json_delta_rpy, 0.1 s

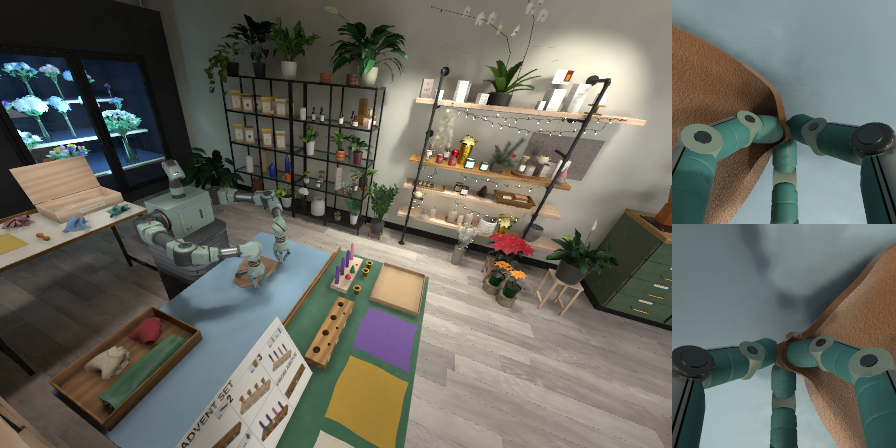R 608 -88 44, 2 0 -100, -52 85 -1, 6, tips 0 -12 143, 9 6 142, -9 5 143. L 603 144 45, 1 0 -100, 48 88 1, 5, tips 0 11 144, 8 -4 143, -9 -5 144. Base. Camera 1324 -837 1039, -31 80 -51, 91 40 6

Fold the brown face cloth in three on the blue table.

{"right": {"position": {"x": -5.5, "y": 0.0, "z": 13.9}, "rotation": {"roll": 0.2, "pitch": -1.3, "yaw": 0.0}, "grip": 0.00}, "left": {"position": {"x": -5.5, "y": -0.1, "z": 14.2}, "rotation": {"roll": 0.1, "pitch": -1.2, "yaw": 0.0}, "grip": 0.00}}
